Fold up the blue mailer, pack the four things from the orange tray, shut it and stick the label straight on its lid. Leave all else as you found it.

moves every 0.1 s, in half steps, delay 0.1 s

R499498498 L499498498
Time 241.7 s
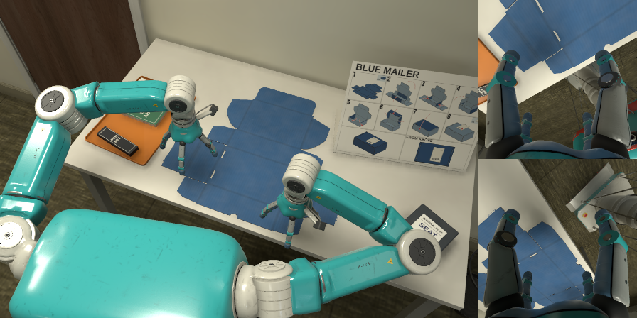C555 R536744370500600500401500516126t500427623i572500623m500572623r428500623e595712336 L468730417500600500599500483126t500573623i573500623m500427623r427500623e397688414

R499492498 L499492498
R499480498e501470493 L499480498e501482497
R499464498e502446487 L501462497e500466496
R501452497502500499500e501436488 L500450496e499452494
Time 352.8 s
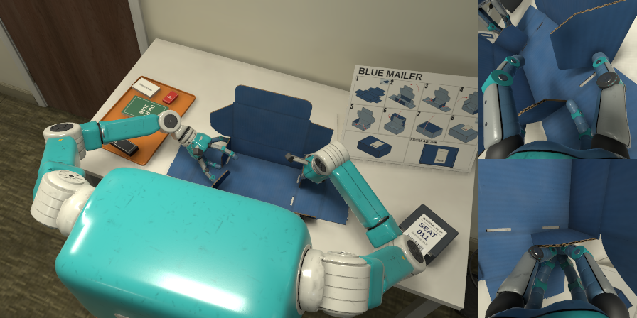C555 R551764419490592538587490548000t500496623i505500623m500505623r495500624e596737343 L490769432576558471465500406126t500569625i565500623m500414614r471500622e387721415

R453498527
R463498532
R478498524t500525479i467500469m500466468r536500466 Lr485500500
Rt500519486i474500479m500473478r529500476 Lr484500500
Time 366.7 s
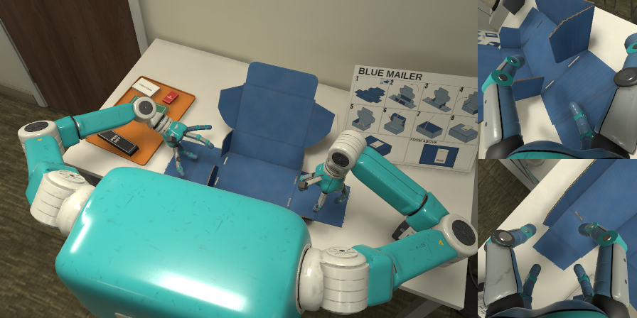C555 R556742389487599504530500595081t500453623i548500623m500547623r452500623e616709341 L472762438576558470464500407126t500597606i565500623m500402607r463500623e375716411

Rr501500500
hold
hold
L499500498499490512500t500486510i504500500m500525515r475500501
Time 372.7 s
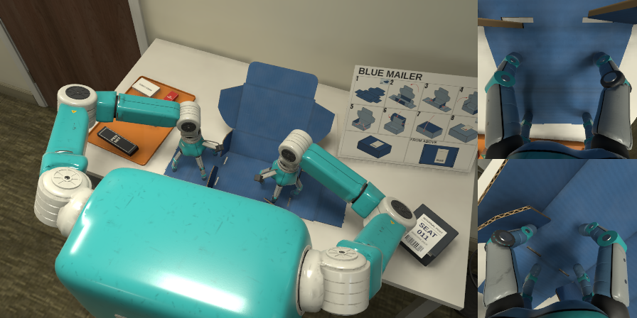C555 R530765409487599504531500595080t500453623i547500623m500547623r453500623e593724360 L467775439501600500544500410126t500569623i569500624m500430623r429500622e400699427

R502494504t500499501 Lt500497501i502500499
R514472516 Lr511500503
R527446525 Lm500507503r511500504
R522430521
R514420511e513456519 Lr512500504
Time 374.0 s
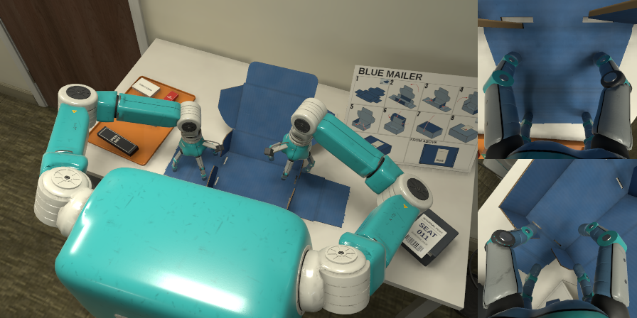C555 R536741413487599504531500595080t500453623i547500623m500547623r453500623e597708367 L467775439500600500544500410126t500570623i570500623m500430623r430500623e400699427

R500500504 Lr513500504
R499500507 Lt500496502
Li499500500r514500504
Lm500509503
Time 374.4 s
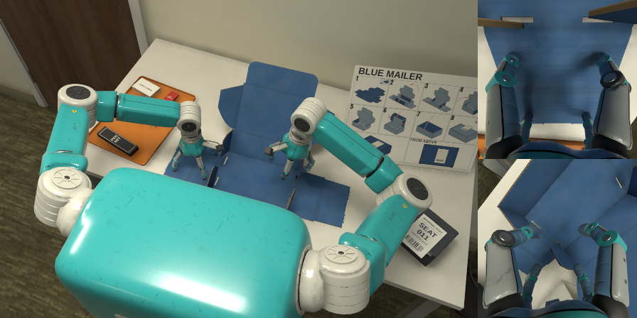C555 R536741413487599504531500595080t500453623i547500623m500547623r453500623e597708367 L467775439500600500544500410126t500569624i570500623m500430623r430500623e400699427

hold
Lm500510503
R497500503499504503500t500495500i504500500m500505500r495500500 Lt500496501
R493502505498516510500 Li499500500
R488504507494528516500i504500500 Lr515500504
R484502509492532517500 Li498500500m500510504
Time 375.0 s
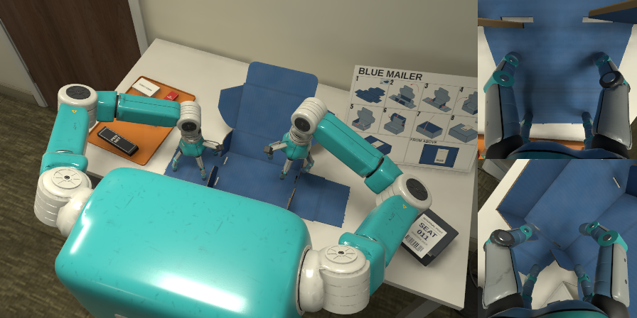C555 R535741414483598504539503592087t500449623i550500623m500550623r449500623e597710366 L467775439500600500544500410126t500570623i570500623m500430623r430500623e400699427

R484504509492534517500 Lt500496501
R487504510495534518500
R486506508495532518500 Lm500511503
R484506509494532516500
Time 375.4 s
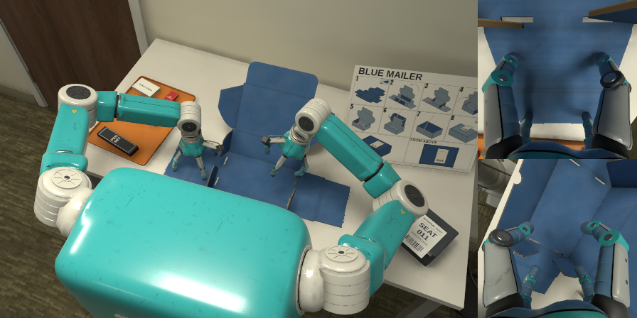C555 R531742415471596505559514579089t500449623i551500623m500551623r448500623e596715364 L467775439500600500544500410126t500570623i569500623m500430623r430500623e400699427

R484508509492532517500 Li499500501
R484512509493532518500 Lr515500504
R486524508494530516500 Lt500495501
R489546505496522511500
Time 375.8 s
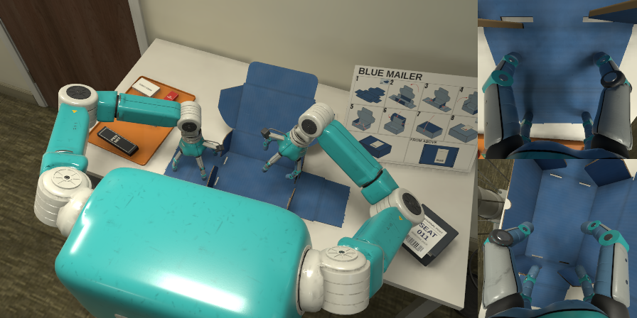C555 R527745417459591508575528560089t500449623i551500623m500551623r448500623e595720361 L467775439500600500544500410126t500570623i569500623m500430623r430500623e400699427

R495564502498512505500 Li498500501
R499576503499506503500
R501574502 Lt500495502m500511503r516500504
R501564502
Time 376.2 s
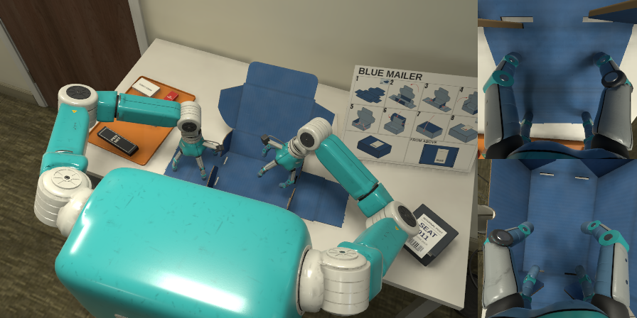C555 R526758417457590510577531555089t500449623i551500623m500551623r448500623e593728356 L467775439500600500544500410126t500569623i569500623m500430623r430500623e400699427

R498550501
R499532503
R501522502
R501518502 Lm500512503
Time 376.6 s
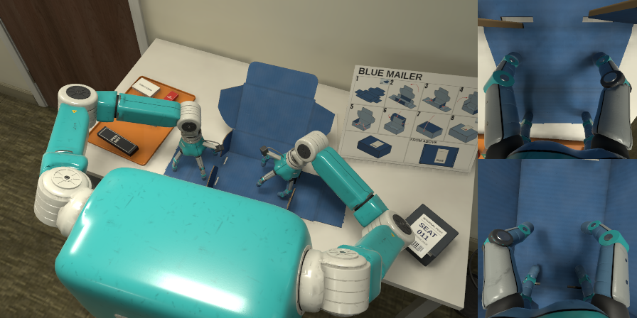C555 R526768417457590510577531555089t500449623i551500623m500551623r448500623e592731354 L467775439500600500544500410126t500569623i569500623m500430623r430500623e400699427

R501514502
R501512502
hold
hold
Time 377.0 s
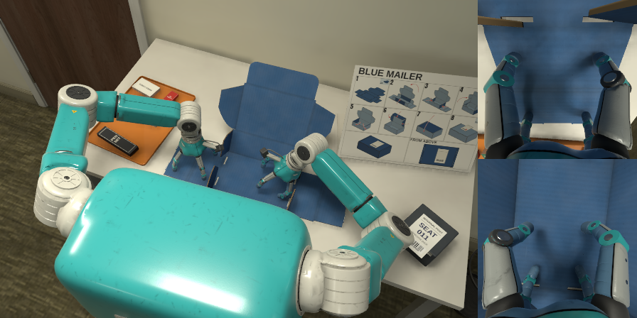C555 R526769417457590510577531555089t500449623i551500623m500551623r449500623e592731354 L467775439500600500544500410125t500569623i569500623m500430623r430500623e400699427

L494500496t500492500i493500500m500511501r512500501
Rm500501501 L494476496498502496500t500487500i488500500m500514500r514500500e486480502
L499462503499510487500i488500500
R500510500 L501460506498520481500t500493500i489500500m500509499r508500499
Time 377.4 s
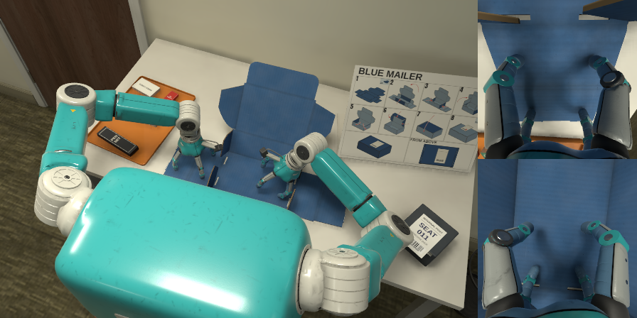C555 R526769417458590509578531555088t500449623i551500623m500551623r449500623e592732354 L467771438503600499542498409101t500558623i559500623m500443624r444500624e397696427

R500510500501498502500m500502501r499500501 L501474508497524477500t500496500i489500500m500510500r509500500
L501484508498526475500t500496500i490500500m500505500r504500500
Rm500503501 L501488508498526475500t500495500i496500500m500505500r504500500
Rr499500501 L500488509496526476500t500493500i496500500m500503500r503500500
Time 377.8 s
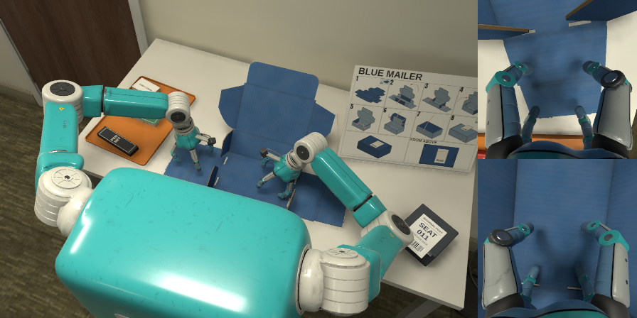C555 R526769417458590509578531555088t500449623i551500623m500551623r449500623e592731354 L467766440520598495523491403089t500552623i549500623m500451623r450500624e389695425

L502490510495526474500t500490499i481500497m500521497r521500497
L502492510497526473500t500501500i498500500m500502500r502500500
L502490510498526475500t500502500i499500500m500501500r501500500
Rm500504500 L502490510498528475500t500501500i508500501m500491501r492500501
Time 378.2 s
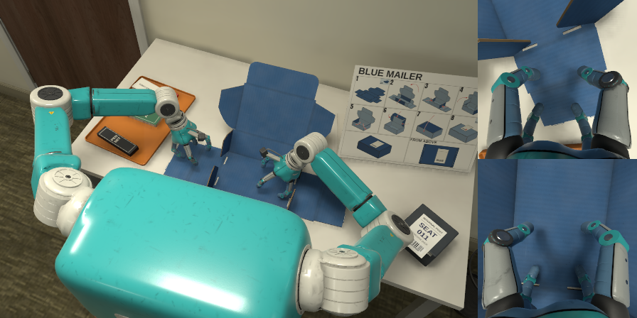C555 R526769417458590509578530555088t500449623i551500623m500551623r449500623e592731354 L468765442535593489504486401074t500547623i540500623m500460623r460500623e384698423

Rr498500501 L501492508496528476500m500495500
L501492508496526476500r497500500
L502490510498526475500
Rm500505500 L502490510498528475500
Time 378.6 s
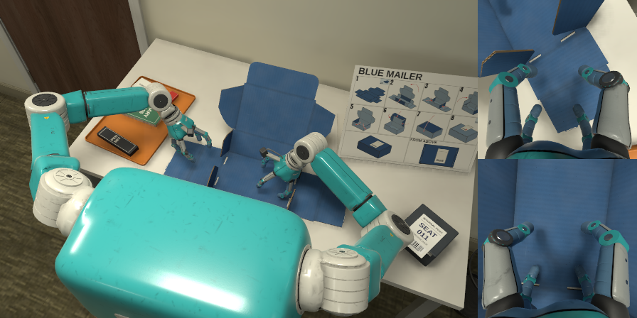C555 R526769417458590509578531555088t500449623i551500623m500551623r449500623e592731354 L469762443550584477479486403080t500547623i546500623m500454623r454500623e382702421

L503490507496526476500
L503492507496526476500
L502492510498526475500
Rm500506500 L502490510498528475500
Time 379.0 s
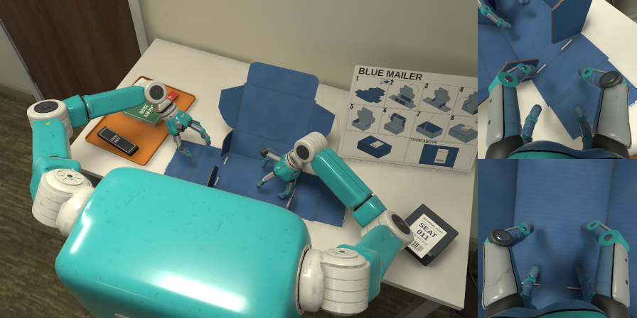C555 R526769417458590509578531555088t500449623i551500623m500551623r449500623e592731355 L469760445558573464458490410080t500547623i546500623m500454623r453500623e384707420

L504492509498528475500
L504494509498526475500
Rr497500500 L504502509497524477500
L503510507497522479500
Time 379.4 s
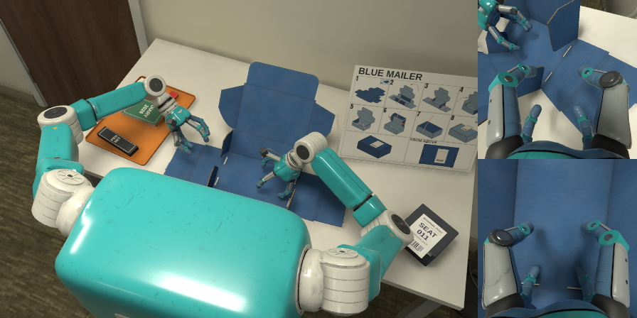C555 R526769417458590509578531555089t500449623i551500623m500551623r449500623e592731355 L470759446562562452442496419080t500547623i546500623m500454623r453500623e390713420

Rm500507500 L502508505499514487500
hold
hold
L500498500
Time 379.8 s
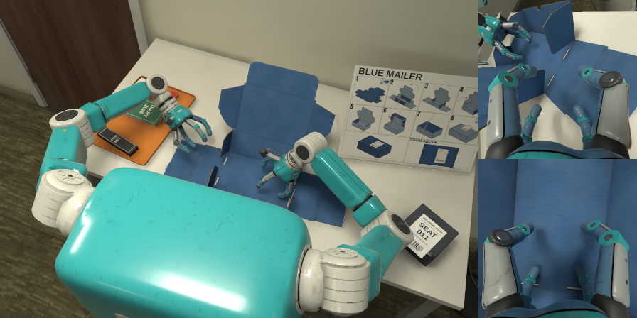C555 R526769417458590509578531555089t500449623i551500623m500551623r448500623e592731355 L470760447563557447435500424080t500547623i546500623m500454623r453500623e393714420

Lt500509500i511500500m500489500r508500500
Lt500509502i513500500m500490501r510500500
Rm500508500 Lt500518498i512500499m500481497
Lt500525493i510500500m500481496
Lt500526491i507500500m500481495
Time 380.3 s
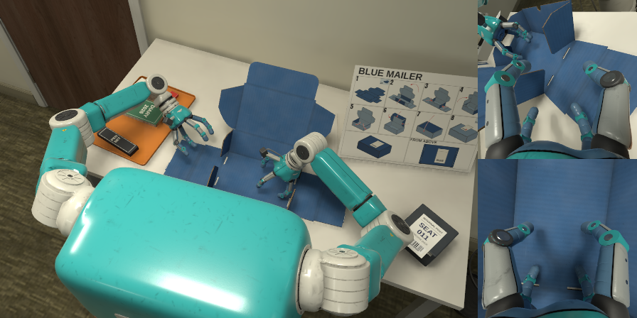C555 R526769417458590509578531555089t500449623i551500623m500551623r448500623e592731354 L470760447563557447435500424107t500560623i558500623m500440623r462500623e393714420

Lt500519493i505500500m500481493
Lt500512495m500484494
Rr497500501 Lt500509496m500487494
Rm500509500 Lt500508496m500491496
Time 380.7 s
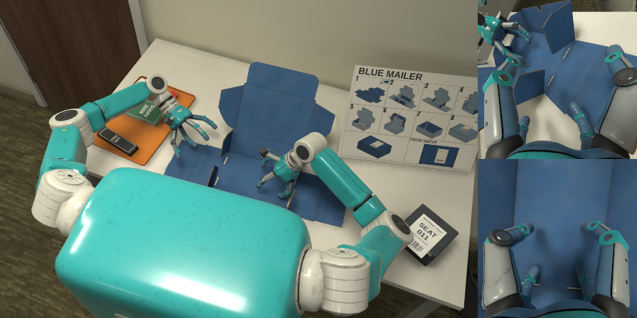C555 R526769417458590509578530555089t500449623i551500623m500551623r448500623e592731354 L470760447563557447435500424126t500586614i564500623m500417615r463500623e393714420

Lt500507496m500492496
Lt500507495m500493496
Rm500509499 Lt500507494m500493496
Lm500494496
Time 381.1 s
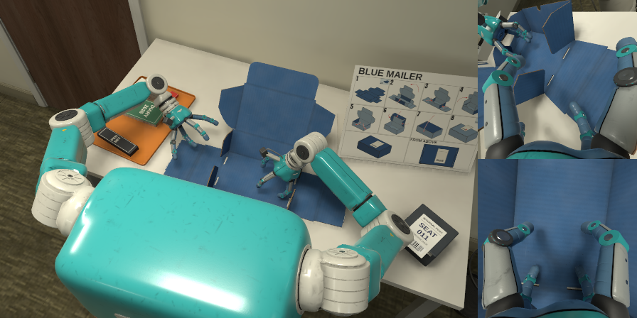C555 R526769417458590509577531555089t500449623i551500623m500551623r448500623e592731355 L470760447563557447435500424126t500595608i564500623m500408611r463500623e393714420

L504502500500502500500m500494496
R501516497 L520514496500504500500t500501499m500496497
R503520497 L538526492500506500500e543508507
R503522497502500504500 L548524490500506500500
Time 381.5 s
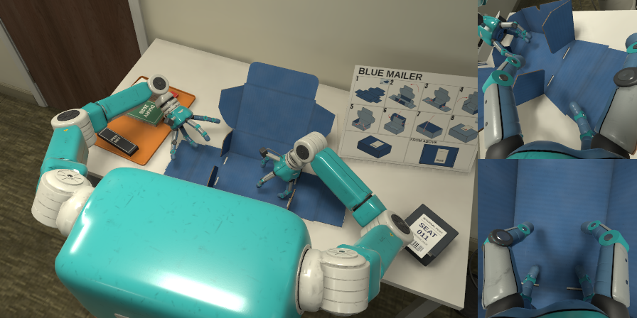C555 R526769417458590509577530556090t500449623i551500623m500552623r448500623e592731354 L474764446561557445433500426126t500598606i564500623m500402607r463500623e398715421

R502526495 L549516487501504502500
L549508483
Rr497500501 L544500481
L526498469500498500500
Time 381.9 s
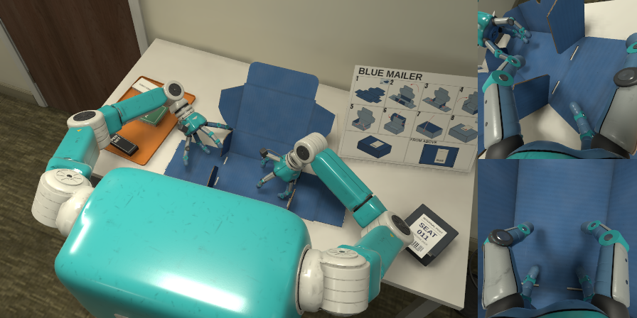C555 R526769417458590509577530556090t500449623i551500623m500552623r448500623e592731354 L483766443560557444431500427126t500598606i564500623m500402606r463500623e405717422

L504496459500494500500
L492494453500492500500m500504503
Rm500507500 L491496454500490500500
R505526496 L500498465501482497500e447502484
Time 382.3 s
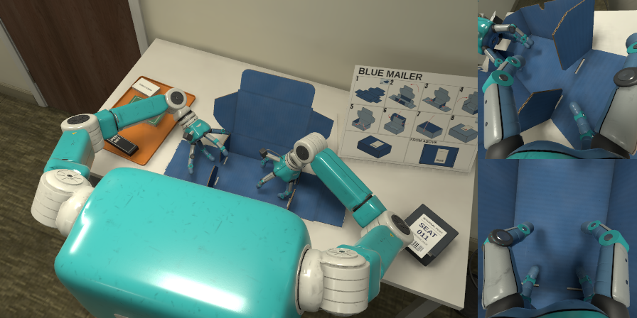C555 R526769417458590509577530556090t500449623i551500623m500552623r448500622e592731354 L484765433563558448436500423126t500598606i564500623m500403607r463500623e395719419

Rr496500502 L514500476505472496500m500504503
L520502485505468498500m500501501
Rm500507501 L522502486505468498500m500498498
L522502486507468495500m500495496
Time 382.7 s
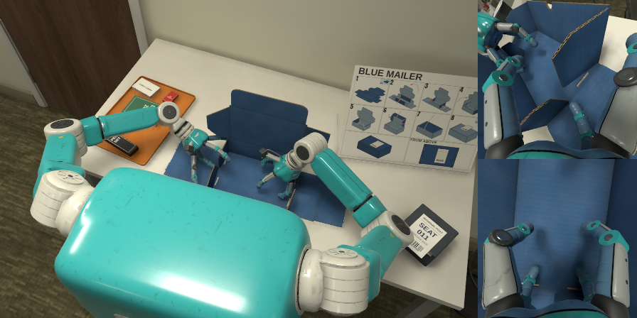C555 R526769417458590509577530556090t500449623i551500623m500552623r449500623e592731354 L488766430574558466455505411126t500598606i564500623m500404608r463500623e386719415

L520500487505470496500m500495496
L517500495496482500500m500495496
R501526497500500504500 L519502505486492504500m500500499
L520508506486496504500m500504504
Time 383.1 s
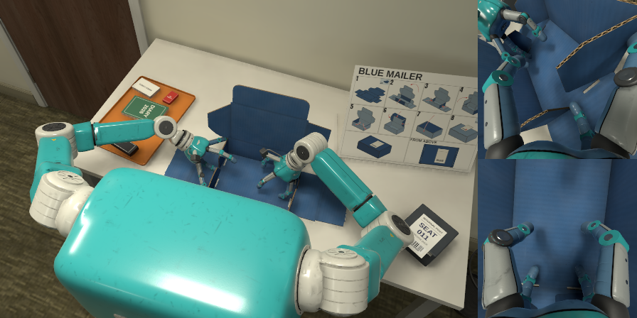C555 R527769417458591509577530556088t500449623i551500623m500551624r447500623e592731354 L490766429578557474467502406126t500599605i564500623m500399604r463500623e385720415

L519510503t500498501m500505504
R498526496 Lm500505504
Rr498500502 L514506498t500497502
Rm500509499 Lt500497503
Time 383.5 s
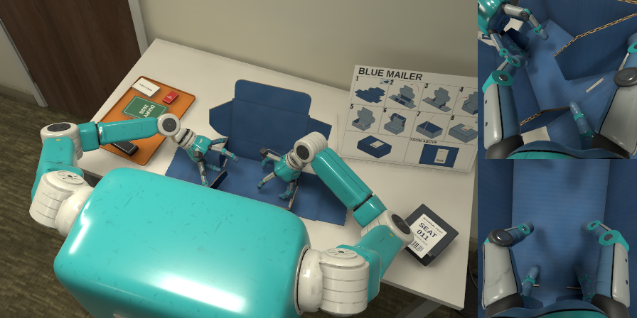C555 R527769417459591509577530556088t500449623i551500623m500551624r447500623e592731354 L491767429577557472467499406126t500598605i564500623m500403607r464500623e386720415

Rm500510499r499500502 Lm500501501r498500500
Lt500495505m500504504r494500500
Lt500485513m500511509r491500500
Rm500510499 Lt500471519r488500499
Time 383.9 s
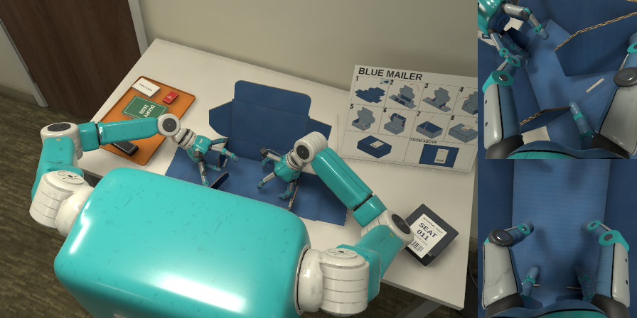C555 R527769417459591508577530556089t500449623i551500623m500551623r447500623e592731355 L491767429577557473467500406126t500600604i564500623m500402607r464500623e386720415

Rr500500502 Lt500468520r486500499
Lt500469518r485500499
Rm500511499 Lr485500500
Lr487500500
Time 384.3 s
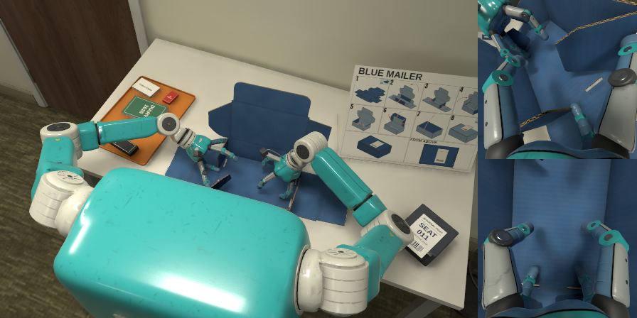C555 R527769417459591508577530556089t500449623i551500623m500551623r447500623e592731355 L490767429577557471466499406126t500594610i564500623m500405609r460500623e386720415

Lr489500501
Rr501500502
hold
hold
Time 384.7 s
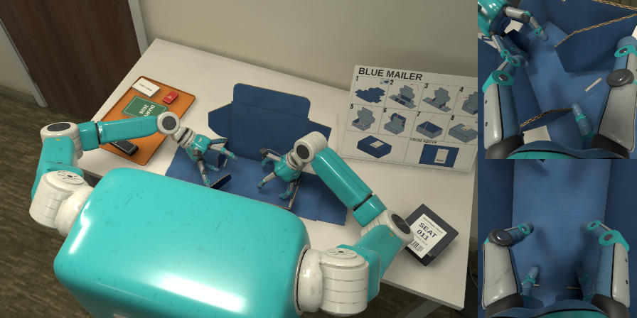C555 R527769417459591508577530557089t500449623i551500623m500551623r447500623e592731355 L490766429577557470465498406126t500593611i564500623m500406610r459500624e386720415

Rm500512499 L519514498504490500500
L522518499
Rr502500502 L522520499
L522524499506490499500
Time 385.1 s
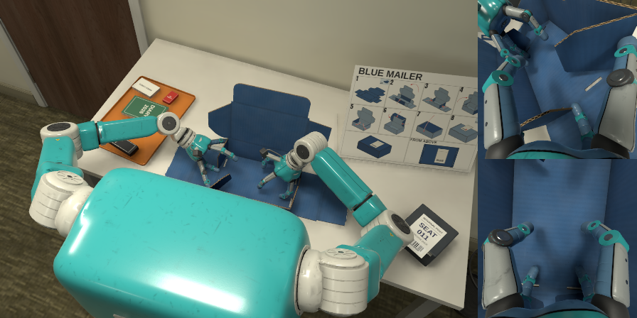C555 R527769417459591508577530557089t500449623i551500623m500551623r447500623e592731355 L490767429577557471466498406126t500593611i564500623m500406610r459500624e387720415

L524526500
L524528500r502500499
Rr502500502 L524532500505490498500r502500499
Rm500510499 L526532499r501500499
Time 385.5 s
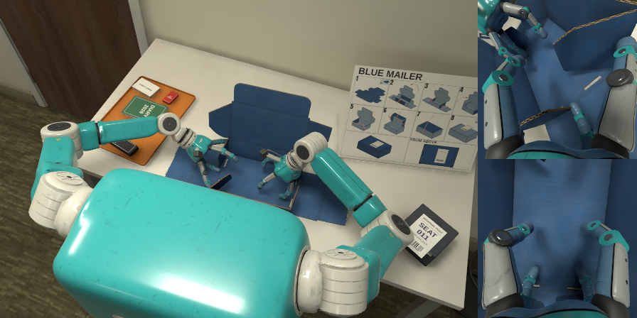C555 R527769417459591509577529556094t500449623i551500623m500556622r449500623e592731354 L491768429576559473467500406126t500588615i564500623m500407611r470500622e387720415

L522526499503490497500r492500500
Rm500506500 Lr481500502
Rm500505500 Lr481500502
Rm500504500
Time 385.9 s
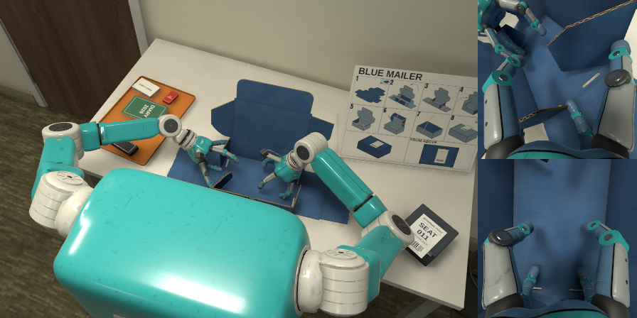C555 R527769417459591509577529556094t500449623i551500623m500556622r449500623e592731354 L491769429576559473467500406126t500588615i564500623m500407611r472500621e387720415

Rm500503501 Lt500501499m500496496r484500502
Rm500502501r500500501 Lt500513488m500492493r481500502
Rm500501501 Lt500512489m500491492
Rm500500501r499500501 Lt500508493r481500502
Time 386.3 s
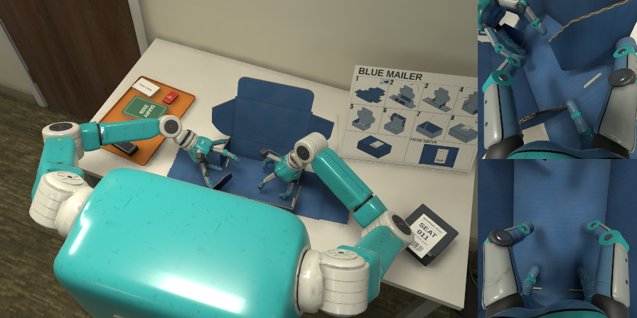C555 R527769417459591510577529556094t500449623i551500623m500556622r449500623e592731354 L492769430577560476469501405126t500598607i564500623m500400605r472500621e387720415

Lt500503497m500497497
Rm500499501 Lt500502499m500502502
Rm500498502
Rm500497502
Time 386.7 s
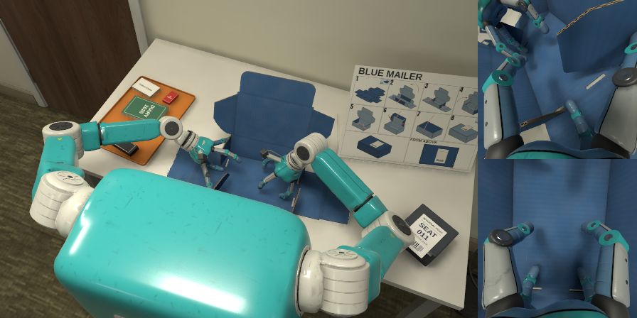C555 R527769417459591510578529556094t500449623i551500623m500556622r449500623e592731354 L492769430577560478471502404126t500601604i564500623m500399604r472500621e387720415

Rm500496502
Rm500495502
Rr498500502
Rm500494502
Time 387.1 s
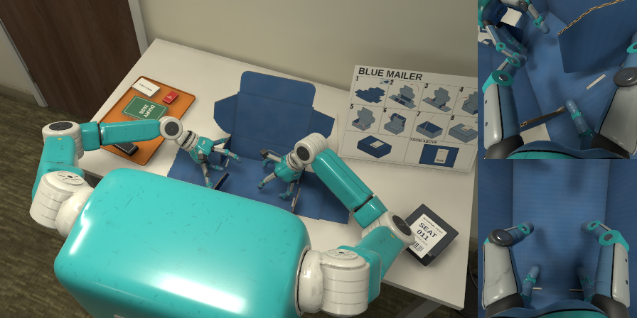C555 R527769417459591510578529556093t500449623i551500623m500556623r449500623e593731354 L493769430577560478471502404126t500601603i564500623m500399604r472500621e387720415

Rm500493502
Rr498500501 L507518495
R495530498m500492501 L499512487495508493500
R495534498m500491501 L492506477494516492500
R495536498m500490501r498500501 L492508466500512491500m500505505r484500503
R494540496m500490502 L499512463509504492500m500508508r481500502
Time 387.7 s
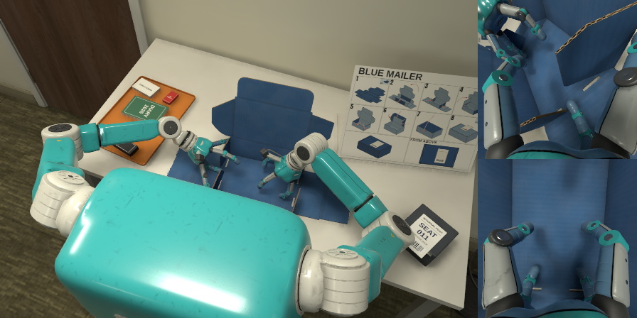C555 R527769417459591510578529555093t500449623i551500623m500555622r448500623e592731354 L491768427578557474466504406126t500601603i564500623m500399603r469500622e385721414

Rm500489502 L506514469508500494500m500511510r481500501
L511514475501498497500m500512511r481500501
Rm500489502 L516516478497496499500m500511511r481500501e506506499
L520516476497496499500m500512511r481500501
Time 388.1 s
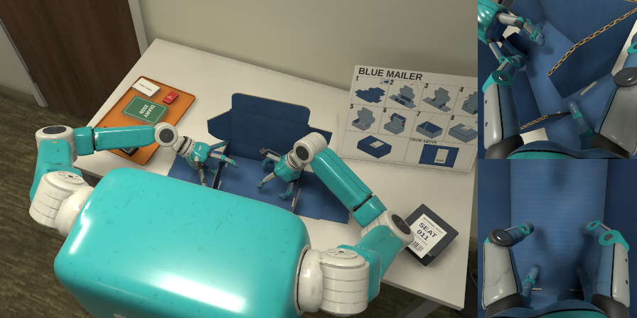C555 R527769417460591510579528555092t500449623i551500623m500554622r448500622e592731354 L492768425580557482472509404126t500601603i564500623m500398603r467500623e383720413

Rm500488503r499500503 L521516478497496497500
L523516477497498497500
Rm500487502 L524518481493500499500m500501501r493500500
Rm500487502r500500503 L524518485490504498500r490500501
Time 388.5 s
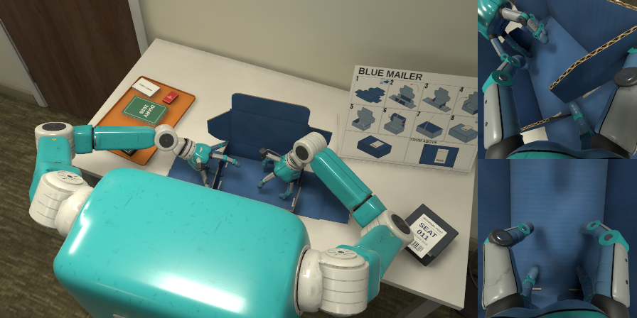C555 R527769417461591510579528555091t500449623i551500623m500553623r447500623e592731355 L493768425581557485477508403126t500602603i564500623m500399603r465500623e383719414

L525518491488506499500r487500501
L525516498488504499500r482500501
Rm500496500 L527516501487502499500r481500501
Rm500499500 L526516504487502499500
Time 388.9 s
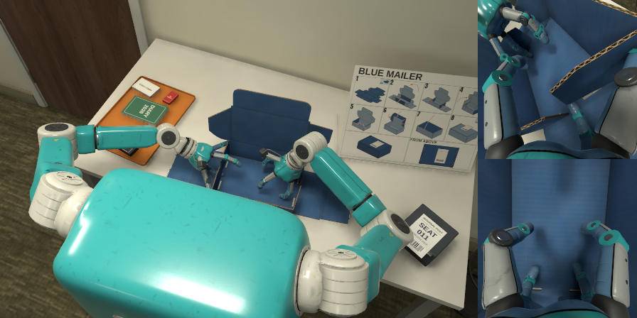C555 R527769417460591508578529556082t500449623i551500623m500544624r448500622e592731355 L493768425580557481475504403126t500602603i564500623m500395600r467500623e385720414

Rm500501500 L525516502
Rm500503500
Rm500505500
Rm500506500
Rm500508500 Lt500493506m500505506r492500500
Rm500509500r498500504 Lt500486512m500510510r486500499
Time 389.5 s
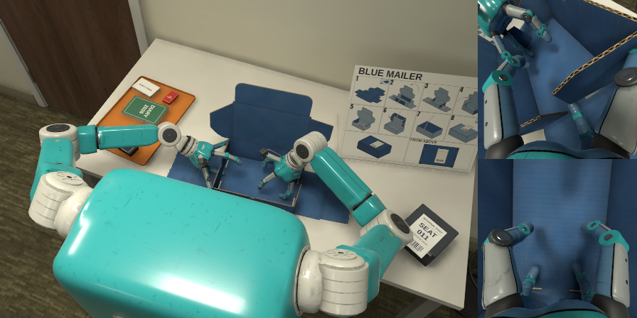C555 R527770417460591507577530556082t500448623i551500623m500544624r449500622e592731355 L494768426580556480475502403126t500602603i564500623m500396600r468500623e385720414

Rm500511500 Lm500510510
Rm500512499 Lr483500501
Rm500513499 Lr481500502
Rm500514499
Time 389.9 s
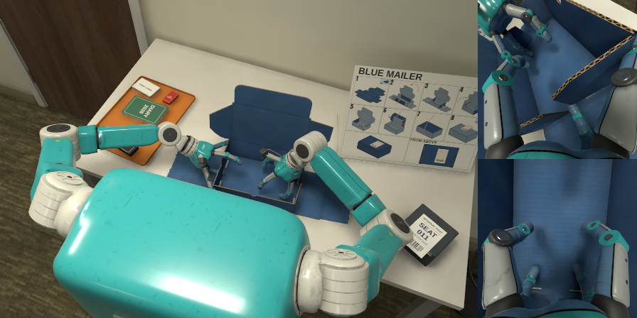C555 R527769417460591507577530556084t500448623i551500623m500546623r449500623e592731355 L494768426580556480475501403126t500596608i564500623m500398603r469500621e386721414

Rm500513499 Lr481500501
Rm500514499r497500503
hold
Rm500514499
Rm500514499
Rm500514499
Rm500514499
Rm500514499
Rm500515499 L522520495
L523522497496502502500
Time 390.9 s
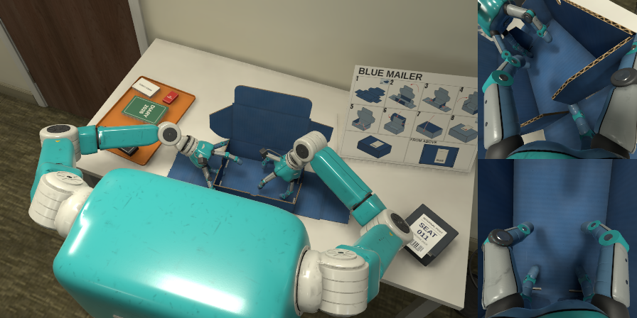C555 R527769417460591507577529557088t500449623i551500623m500551623r448500623e592731355 L494768426581556479475501403126t500596608i564500623m500399603r468500621e386721414

Rr497500503 L523524497497504503500
L523526497
Rm500515499 L523530498496504502500
L525530498496504502500
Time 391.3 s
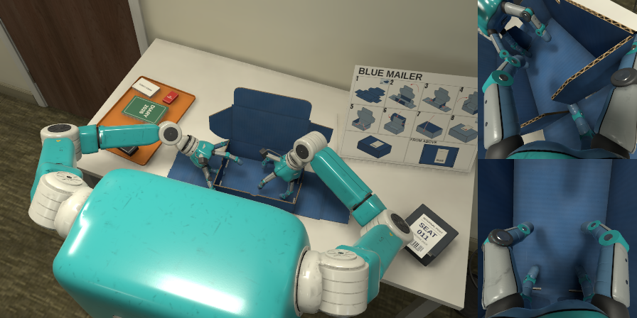C555 R527769417460591508577529557089t500449623i551500623m500551623r448500623e592731355 L494768426579557478474500404126t500596608i564500623m500399604r470500621e387721415

L525530498r483500502
L523528498497502499500m500507506r481500502
L523528498m500508507
Lr481500502
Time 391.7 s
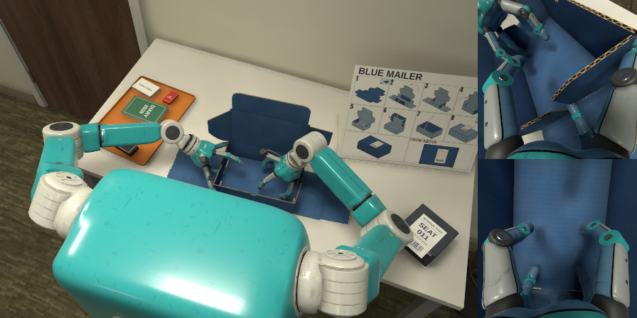C555 R527769417460591508577529557090t500449623i551500623m500552623r448500623e592731355 L494769426578559477473499404126t500597607i564500623m500401606r471500620e388720416

Lm500508507
Rr496500502 L524530500
L525532502
L525532502
hold
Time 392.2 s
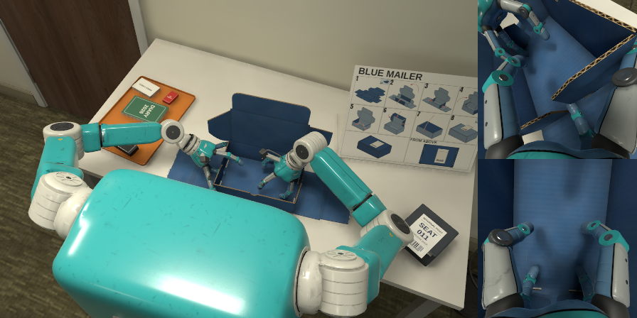C555 R527769417460591508577528557090t500449623i551500623m500552623r448500623e592731355 L494769427577559477473498404126t500597607i564500623m500402606r473500620e388720416

hold
R505502507498500501500 L505502507498500501500
hold
Rm500510498r498500500 Lm500507506r485500502
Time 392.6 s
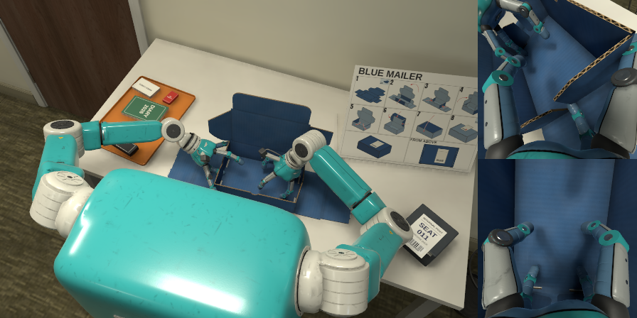C555 R528769418462592506577528557099t500449623i551500623m500561623r445500625e592730357 L495768428576560477473497404126t500594610i564500623m500404608r468500622e388719417

R498506495m500498500r502500499 Lt500492506m500507506r482500501
Rm500495500r502500498 Lt500491507m500508506r481500501
Rt500508500i492500500m500490501 L501512497t500490507r481500501
Rt500510500i488500500m500485501r510500499 L503514497t500489507m500509507r481500501
